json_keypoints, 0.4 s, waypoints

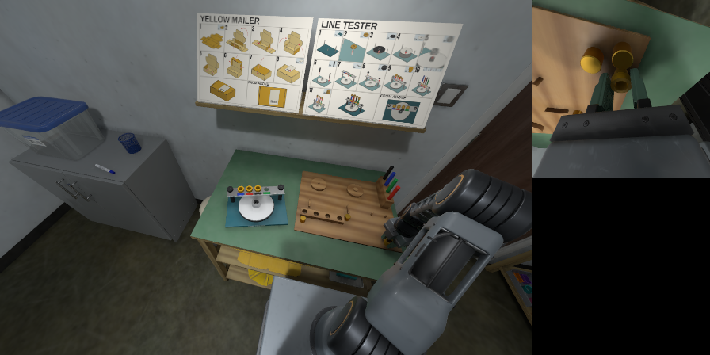R 434 -234 39, -1 1 -100, -92 -39 0, 29. Base. Camera 17 184 774, 65 15 -74, 22 -98 0
{"arm": {"points": [435.0, -234.6, 159.4, 456.8, -224.3, 39.3, 412.0, -243.5, 39.4]}, "base": [0.0, 0.0, 0.000]}

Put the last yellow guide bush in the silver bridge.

{"arm": {"points": [433.5, -208.5, 193.0, 450.2, -200.5, 73.0, 415.7, -215.3, 73.1]}}
